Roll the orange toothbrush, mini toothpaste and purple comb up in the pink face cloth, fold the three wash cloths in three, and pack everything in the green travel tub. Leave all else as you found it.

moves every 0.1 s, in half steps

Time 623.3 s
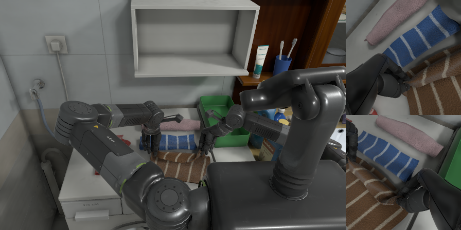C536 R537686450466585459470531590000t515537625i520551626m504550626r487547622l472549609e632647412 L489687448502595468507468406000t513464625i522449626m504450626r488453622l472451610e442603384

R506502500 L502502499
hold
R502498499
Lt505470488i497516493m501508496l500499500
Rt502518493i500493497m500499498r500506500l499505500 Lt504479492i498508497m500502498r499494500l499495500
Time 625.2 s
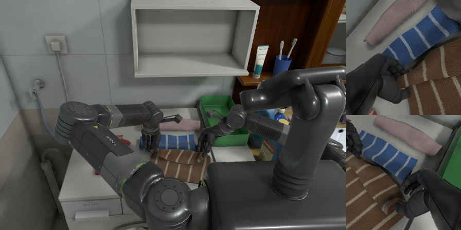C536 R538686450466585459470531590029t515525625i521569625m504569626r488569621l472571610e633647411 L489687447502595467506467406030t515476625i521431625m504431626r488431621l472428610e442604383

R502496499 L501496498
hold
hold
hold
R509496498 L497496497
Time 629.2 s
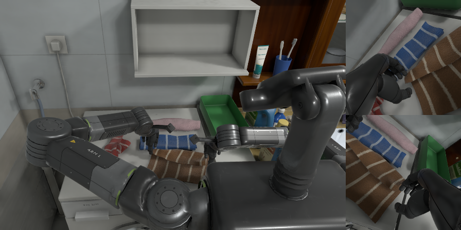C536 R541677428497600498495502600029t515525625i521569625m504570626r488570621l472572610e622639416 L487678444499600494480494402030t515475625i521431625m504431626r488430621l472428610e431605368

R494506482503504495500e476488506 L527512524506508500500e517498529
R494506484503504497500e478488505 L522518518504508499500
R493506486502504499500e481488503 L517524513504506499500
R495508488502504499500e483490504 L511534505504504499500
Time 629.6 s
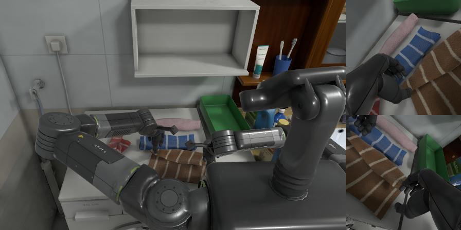C536 R539679425500600500498500600029t515525625i521569625m504570626r488570621l472572610e618636417 L491682449500600498475498403030t515475625i521431625m504431626r488430621l472428610e434605373

R493508488502504499500e483496502 L505532495504504499500
R491510487502504501500 L502524486504504499500
R490510489502504501500 L497512472
R492510490 L494504461502502499500
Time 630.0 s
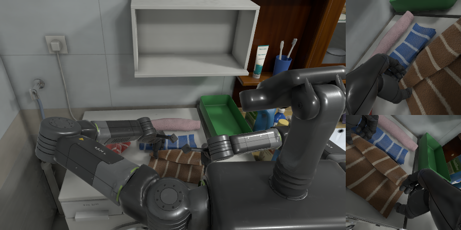C536 R537681423500600502501498600029t515525625i521569625m504570626r488570621l472572610e614637417 L491688447500600500472500404030t515475625i521431625m504431626r488430621l472428610e433608372

R493510488502504501500 L493500457502504499500
R493510488502504501500 L493498457502504499500
R492510490502504501500 L492496459502504501500
R492510492502504501500 L493494457502504501500
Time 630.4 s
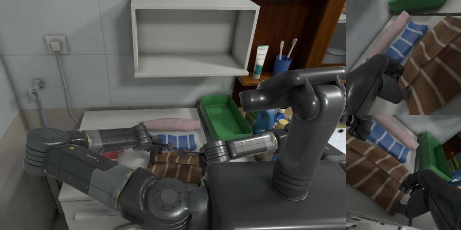C536 R535684421500600503503497600029t515525625i521569625m504570626r488570621l472572610e611639416 L489688438501600502470502405030t515475625i521431625m504431626r488430621l472428610e429610364

R492510490502504501500 L493492457502504499500
R493508488 L492492459502504499500e480516449
R492508490502502501500 L495494464
R496506493502502499500 L497496470502502501500
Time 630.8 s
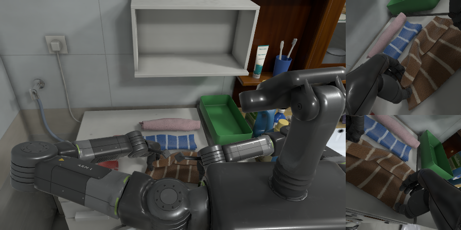C536 R533686419500600504506496600029t515525625i521569625m504570626r488570621l472572610e608641415 L488687430502600504468504405030t515475625i521431625m504431626r488430621l472428610e425613354

R497502495502502501500 L499494481
R499502498 L499496487
hold
hold
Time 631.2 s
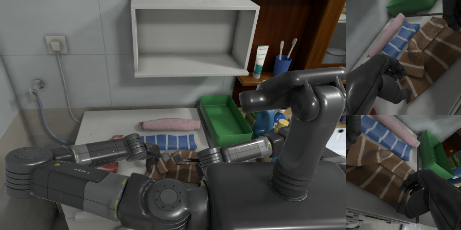C536 R533687419500600505507495600029t515525625i521569625m504570626r488570621l472572610e607642415 L487687427502600505467505406030t515475625i521431625m504431626r488430621l472428610e424614351

R502498499
hold
L501498498
R502502499500498500500 L500500494500498500500
R502504501500496500500 L498502491500494500500
R500508500500494500500 L497504487500492500500
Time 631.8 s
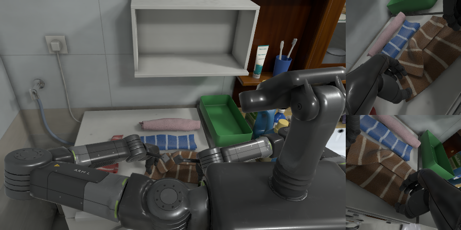C536 R533688419500600505505495600029t515525625i521569625m504570626r488570621l472572610e607642415 L487687426502600505469505405030t515475625i521431625m504431626r488430621l472428610e424614350

R500510500500492500500 L495504486500490500500
R500512500500492500500 L497510489500492500500
R500514500 L500516492
R502514501500498500500e500500500 L501520496
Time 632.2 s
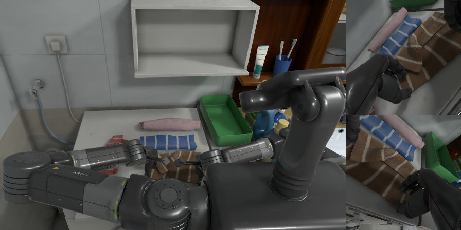C536 R532690419500600505500495600029t515525625i521569625m504570626r488570621l472572610e608643415 L486690424502600505474505404030t515475625i521431625m504431626r488430621l472428610e423615349

R502512499 L501516498
R502506499 L501508498
hold
Rt500499500 Lt500501500
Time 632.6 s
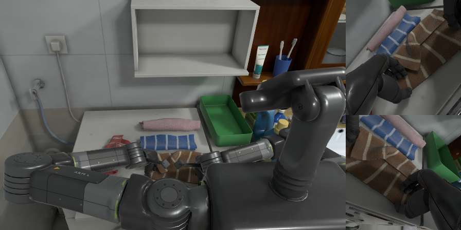C536 R532692419500600505500495600029t515525624i521569625m504570626r488570621l472572610e608642415 L486692424502600505474505404029t515475624i521431625m504431625r488430621l472428610e424616349

hold
Rt500502500i500497500m500496500r500498500l500497500 Lt500498500i500502500m500503500r500502500l500503500
Rt500504500i500495500m500494500r500496500l500495500 Lt500496500i500504500m500505500r500505500l500505500
Ri500495500 Lm500505500
Rt500504500i500495500m500494500r500496500l501494500 L502502501t500496500i500504500m500505500r500505500l500506500
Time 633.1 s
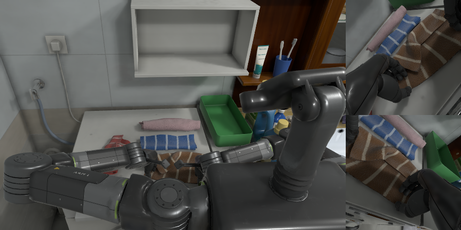C536 R532692419500600505500495600021t515528624i521565625m504564626r488566621l472567610e608642415 L486692424502600505474505404022t515472624i521434625m504435625r488434621l472433610e424616349

Rt500504500i500495500m500494500r500496500l501494500 Lt500496500i500504500m500505500r500505500l500506500
Rt500504500i500495500m500494500r500496500l500494500 Lt500496500i500504500m500505500l500506500
Rt500504500i500494500m500494500r500496500l500494500 Lt500496500i500505500m500505500r500505500l500506500
Rt500504500i500494500m500494499r500496500l500494500 Lt500496500i500505500m500505500r500505500l500506500
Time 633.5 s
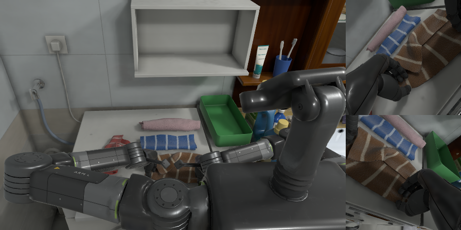C536 R532692419500600505500495600013t515531624i521559626m504559626r488561621l472560610e608642415 L486692424502600505474505404014t515469625i521438625m504440626r488440621l472440610e424616349

Rt500505500i500494500m500493499r500496500l500494500 Lt500495500i500505500m500506500r500505500l500506500
Rt500505500i500493500m500493499r500496500l500494500 Lt500495500i500506500m500506500r500505500l500506500
Rt500506499i500493499m500494499r500496500l500494500 Lt500494500i500506500m500507500r500505500l500506500
Rt500507499i500492498m500493499r500496500l500494500 L501504498t500493499i500507499m500507499r500505500l500506499
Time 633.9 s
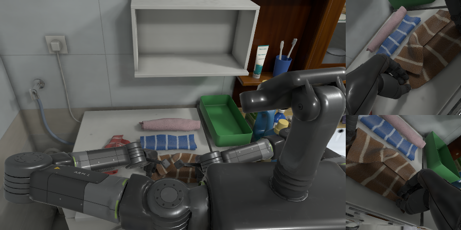C536 R532692419500600505500495600003t516535625i521553626m504554626r488557621l472553610e608642415 L486691424502600505474505404007t515466625i521443626m504446626r487446622l472448610e424616349

Ri500493498m500493499r500496500 Lt500492499i500508499m500507499r500505500
Rt499501499m500494499r500496500 Lt500496499i500508499m500507499r500505500
Rt499507498m500497498r500492500 Lt500492498i500505499m500503499r500505500
Rt500517494i498490496m500495497 Lt501481494i499510496m501506497
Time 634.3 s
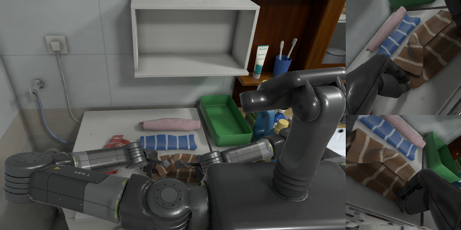C536 R532692419500600505500495600001t516534625i522551626m504550626r488552622l472549610e608642415 L486691424502600505474505404002t515465625i521446627m503450626r487451622l472451609e424616349

Rt501526490i498486494m501494496 Lt502472490i499514494m501508496
Rt502527489i498485493m501493496 Lt503470488i499514494m501508496
Li499513494m501509495
R504504501t501525490i495485494 Lt503470487i498513494m501510495
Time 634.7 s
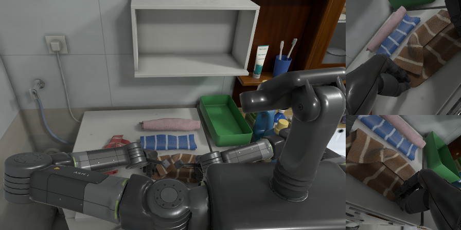C536 R532692419500600505500495600000t517537624i527550625m504550625r488547621l472549610e608642415 L486691424502600505474505404000t516462625i524451625m504450626r487453622l472451609e424616349

Lt502470488
Rt501525490 Li495512495
Rm500493497 Li494508497
Rt502525490i496484493 Li495508496
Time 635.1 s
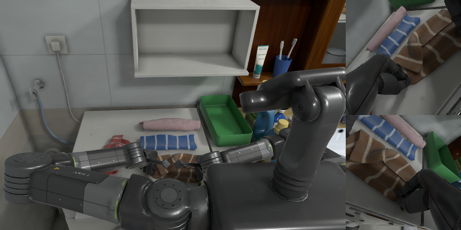C536 R532692419499600505500495600000t516538624i523551626m504549625r488547621l472549610e608642415 L486691423502600505474505404000t515456624i522452625m503450626r487453622l472451609e424616349

L498504499499498502500i496511495
Ri497483493m501493497
hold
hold
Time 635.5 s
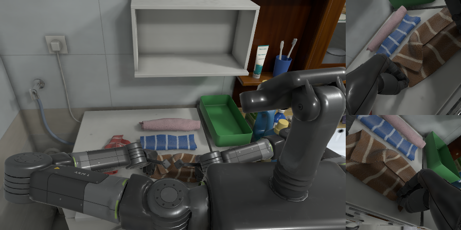C536 R532692419500600505500495600000t516538624i523551626m504549626r488547621l472549610e608642415 L486691423502600505474505404000t513456624i519451625m503450626r487453622l472451609e424616349

Rm501492496
Rt502525489
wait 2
R502488499 L500488500
R502472499 L499472502
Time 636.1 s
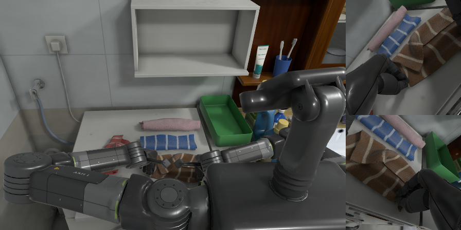C536 R532690419500600505500495600000t516538624i524550626m503549626r488547621l472549610e608642415 L486690423501600505474505403000t512456624i519451625m503450626r487453622l472451609e423616349

R502462499 L499460502
R502462499 L502460499
R504474499 L502474499
R502488499 L502488499
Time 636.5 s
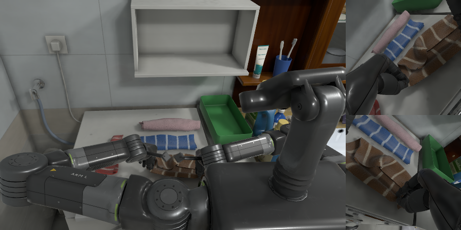C536 R532684419500600505500495600000t516538624i524550626m503549626r488547621l472549610e608639416 L486684424501600505474505403000t512456624i519451625m503450626r487453622l472451609e423614347

hold
hold
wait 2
L502500501
hold
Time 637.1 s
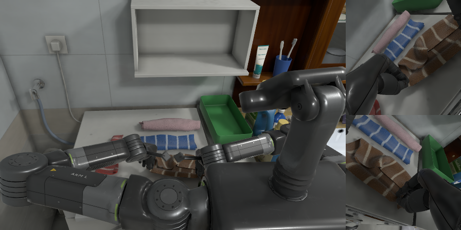C536 R532684419500600505500495600000t516538624i524550626m503549626r488547621l472549610e608639416 L486684424501600505474505403000t512456624i519451625m503450626r487453622l472451609e423614347

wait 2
Lt505480491i501511496m502507496r500498500l500498501
Lt504496497i502499499m501496498r499489501l498491502
L501496498t503516500i502486501m500484499r499477502l499481501
L501496498500498500500t502520501i501480500m501481499r500483500l500480500
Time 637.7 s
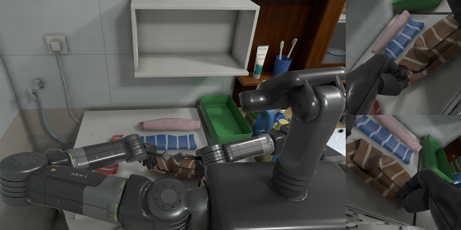C536 R532684419500600505500495600000t516538624i524550626m503549626r488547621l472549610e608639416 L485684424501600505474505403000t514455623i521449626m503447626r487448622l471446610e423614347

L501496498t502525502i500480500m501483499r501490499l501485499
L501496496t500514500i500483498m502489499r501494499l502493499
Lt500505500i499489498l501497499
L501496498500498500500r500496500
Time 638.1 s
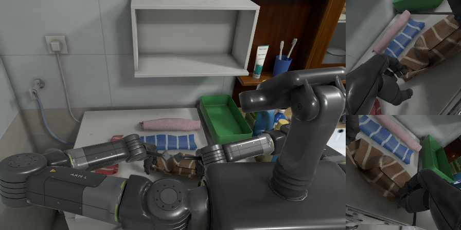C536 R532684419500600505500495600000t516538624i524550626m503549626r488547621l472549610e608639416 L485684423501600505475505403038t516479624i521425624m505426625r488430622l472428609e423614346

Li500497500
L501496498i500503501m499502500
Li500506502m499503501
Li500506501
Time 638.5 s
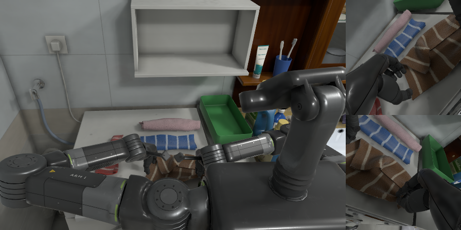C536 R532684419500600505500495600000t516538624i524550626m503549626r488547621l472549610e608639416 L485683423501600504476505403037t515478624i521425625m504428625r487429622l472427609e423614346

hold
hold
L505510495500496500500
L507520489500494500500
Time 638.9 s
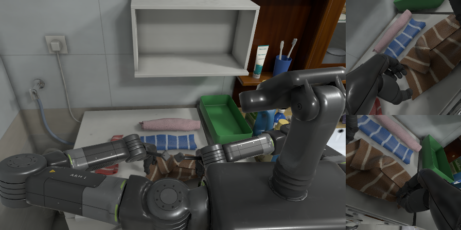C536 R532684419500600505500495600000t516538624i524550626m503549626r488547621l472549610e608639416 L485684423501600505477505403034t515478624i521429625m504429625r487429622l472427609e423615346

L508526486500494500500
L507526487498494501500
L506526493
L504524499
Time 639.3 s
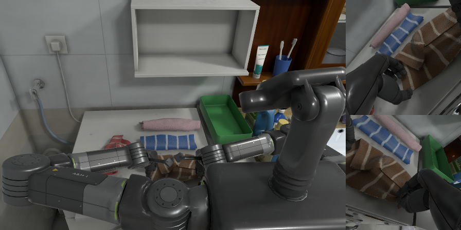C536 R532684419500600505500495600000t516538624i524550626m503549626r488547621l472549610e608639416 L486690421501600503481504402034t515478624i521429625m504429625r487429622l472427609e423616348

L502516499
hold
Lt500499500
hold
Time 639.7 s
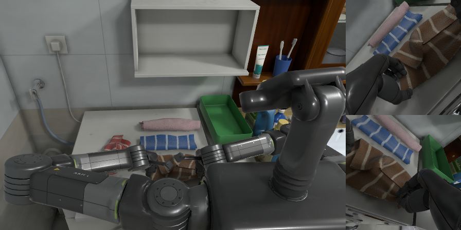C536 R532684419500600505500495600000t516538624i524550626m503549626r488547621l472549610e608639416 L486692421501600504481504402033t515477624i521429625m504429625r487429622l472427609e423617349

Lt500498500i500502500m500503500r500503500l500503500
Lt500495500i500504500m500505500r500506500l500505500
Ll500505500
Lt500496500i500504500m500505500r500506500l500505500
Lt500496500i500504500m500505500r500506500l500505500
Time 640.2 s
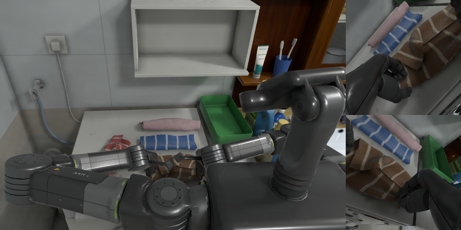C536 R532684419500600505500495600000t516538624i524550626m503549626r488547621l472549610e608639416 L486692421501600504481504402025t515473624i521433625m504434625r487435622l472432609e423617349

Lt500496500i500504500m500505500r500506500l500505500
Lt500496500i500504500m500505500r500506500l500505500
Lt500496500i500504500m500505500r500506500l500505500
Lt500496500i500504500m500505500r500506500l500505500
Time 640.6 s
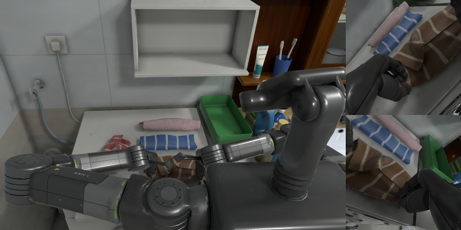C536 R532684419500600505500495600000t516538624i524550626m503549626r488547621l472549610e608639416 L486692421501600504481504402015t516469624i521437625m504440625r487442622l472438609e423617349

Lt499496500i500504500m500505500r500506500l500505500
Lt499495500i500504500m500505500r500506500l500505500
Lt499495500i500505500m500505500r500506500l500505500
Lt500495500i500505500m500505500r500505499l500505500
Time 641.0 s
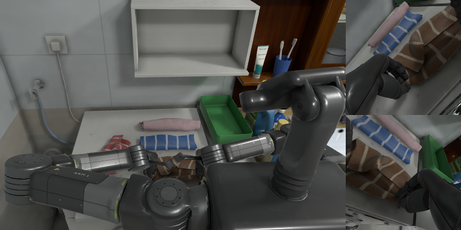C536 R532684419500600505500495600000t516538624i524550626m503549626r488547621l472549610e608639416 L486692421501600504481504402006t515464625i521441625m504445626r487450622l472445609e423617349

Lt500495500i500505500m500506500l500505500
Lt500493500i500506500m500506500l500505500
Li500507499m500507499r500501500
Lt500497499i500508499m500502499
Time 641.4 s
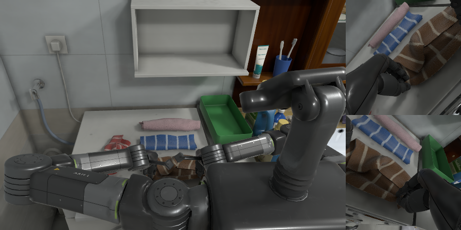C536 R532684419500600505500495600000t516538624i524550626m503549626r488547621l472549610e608639416 L487691421501600504481504402003t515464626i521444627m504448627r487453621l472450609e423617349

Li500509498
Lt501488497i500506498m501505498
Lt502478493i499509496m501508497
Lt503469488i499513494m501510495
